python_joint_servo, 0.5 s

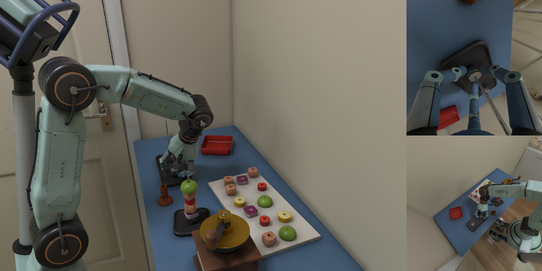R joints -2 -3 112 27 69 -119, 352 123 36, -15 43 -89, -29 84 45, 34, tips 0 -25 146, 22 13 147, -22 12 147. Torso joints 84. Base. Camera -15 -738 605, 43 79 -44, 86 -51 -5
arm.servo_j([-0.043, -0.053, 1.948, 0.474, 1.203, -2.071])
arm.gripper.move(0.034)
arm.move_thumb(0.000, -0.025, 0.146)
arm.move_index(0.022, 0.013, 0.147)
arm.move_middle(-0.022, 0.012, 0.147)
torso.move(0.084)
base.move(0.000, 0.000, 0.000)

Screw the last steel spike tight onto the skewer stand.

arm.servo_j([-0.238, 0.166, 1.645, 0.134, 1.541, -2.748])
arm.gripper.move(0.033)
arm.move_thumb(0.000, -0.024, 0.146)
arm.move_index(0.020, 0.012, 0.147)
arm.move_middle(-0.020, 0.012, 0.147)
